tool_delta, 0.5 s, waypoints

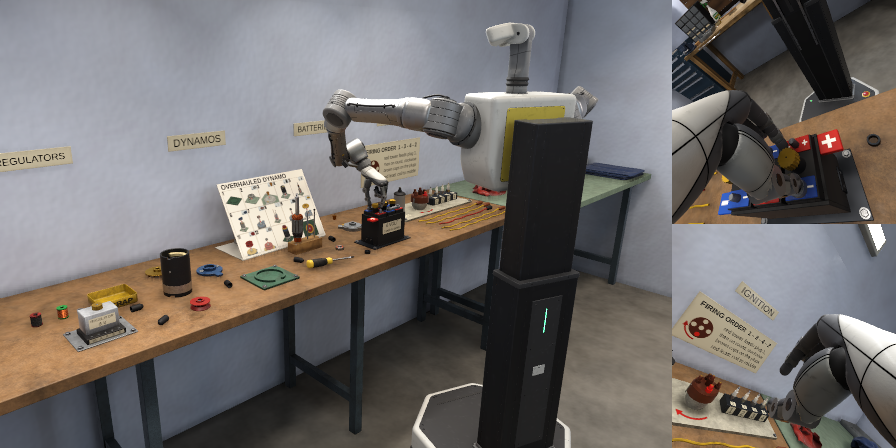R 597 447 2275, -23 72 66, -23 -70 68, 18, tips 15 26 134, 16 75 135, 7 46 79, -11 43 71. L 159 573 2073, -1 100 -1, -87 -1 49, 19, tips 15 -27 134, 17 -76 135, 7 -48 76, -11 -43 69. Base. Camera 1538, 0 30 95, 100 -1 0

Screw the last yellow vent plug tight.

R501500499500500500499t500500500i500499500m500500500r500500500 L502501499501499360499t500500500i500500500m500501504r500500502 B500500500
